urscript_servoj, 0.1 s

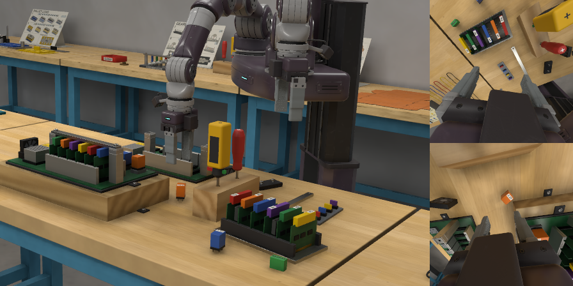R joints -55 64 13 59 1 44 -79, 358 236 967, -1 0 -100, 73 68 0, 54. L joints 72 10 16 123 0 30 -72, 153 474 1135, 0 0 -100, 0 -100 0, 94. Torso joints 869. Base. Camera 624 1849 1415, -21 -95 -24, -98 21 4
servoj([-0.9551, 1.1194, 0.2262, 1.0333, 0.0090, 0.7642, -1.3755]) # right
rq_move(107) # right
servoj([1.2534, 0.1800, 0.2792, 2.1523, -0.0019, 0.5264, -1.2519]) # left
rq_move(0) # left
set_torso([0.869])
set_base([0.000, 0.000, 0.0000])

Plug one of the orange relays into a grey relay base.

servoj([-0.9887, 1.1968, 0.1848, 0.9410, 0.0022, 0.8113, -1.6422]) # right
set_base([0.000, 0.000, 0.0005])
